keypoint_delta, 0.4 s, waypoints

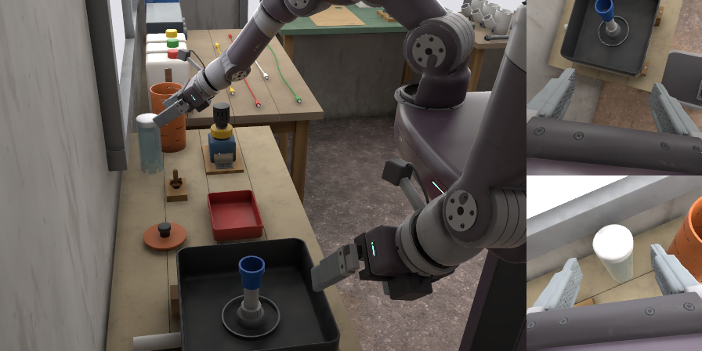R -233 582 1267, -79 61 7, 9 0 100, 88. L 127 461 520, -39 79 47, 92 29 27, 94. Base. Camera 729, 1 51 86, 100 -2 0

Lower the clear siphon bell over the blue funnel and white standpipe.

R460556502499500501500500501 L499500500 B500500500
